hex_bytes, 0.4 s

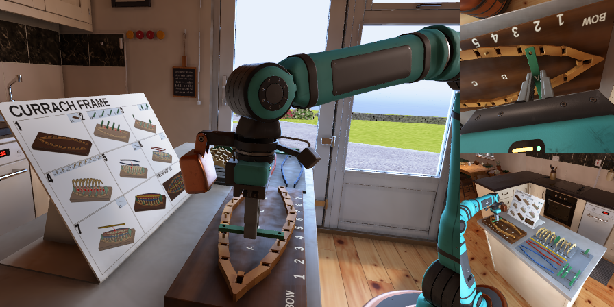R 44 240 477, 0 100 0, -21 0 -98, 14. Camera 309, 1 23 97, 100 -3 0

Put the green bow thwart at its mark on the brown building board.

8067F784780780781CFF9
